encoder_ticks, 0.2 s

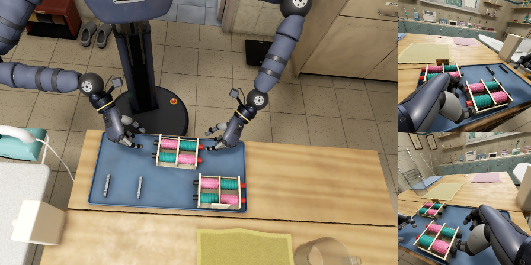R joints 28 49 -65 125 0 -54 118, 471 -79 127, 25 66 -71, 94 -35 0, 24, tips 15 19 124, 15 74 125, 6 43 74, -10 40 66, -21 39 59. L joints 77 50 -119 88 0 16 127, 522 145 81, -24 -66 -71, -94 34 0, 24, tips 15 -20 124, 15 -74 125, 7 -44 71, -10 -40 63, -21 -38 57. Torso joints 827. Camera 856 -84 937, -39 22 -89, 31 95 10
2369,2603,1311,3470,2048,1434,3393,24,15,19,124,15,74,125,6,43,74,-10,40,66,-21,39,59,2926,2622,691,3051,2053,2234,3496,24,15,-20,124,15,-74,125,7,-44,71,-10,-40,63,-21,-38,57,827

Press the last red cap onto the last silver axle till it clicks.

2369,2602,1311,3471,2047,1433,3394,25,15,19,124,16,74,125,6,44,74,-10,40,66,-21,39,59,2999,2674,650,3098,2010,2257,3552,25,16,-20,124,15,-74,125,7,-44,74,-10,-40,66,-21,-39,58,826
